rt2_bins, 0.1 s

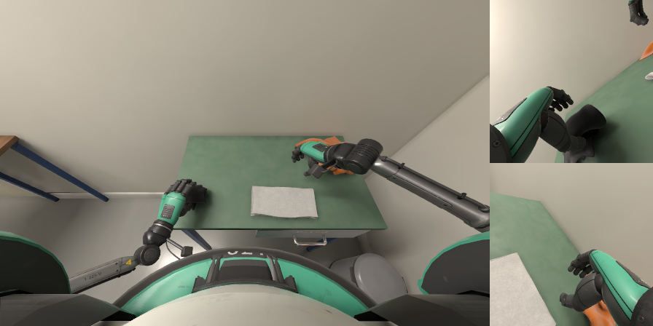R 413 -198 949, 8 4 -100, 90 42 9, 46, tips 15 16 124, 21 77 125, 4 78 125, -13 78 122, -28 80 109. L 345 199 860, 70 -17 -69, -67 16 -72, 71, tips 15 -3 124, 21 -89 126, 4 -89 125, -13 -89 122, -27 -89 108. Base. Head 0 53. Camera 84 0 1420, 59 0 -81, 0 -100 0

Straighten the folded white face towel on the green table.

0 128 128 128 128 128 128 132 128 128 128 128 128 128 128 128 128 128 128 128 128 128 128 129 127 131 132 140 128 31 128 128 128 128 128 128 128 128 128 128 128 128 128 128 128 128 128 128 128 128
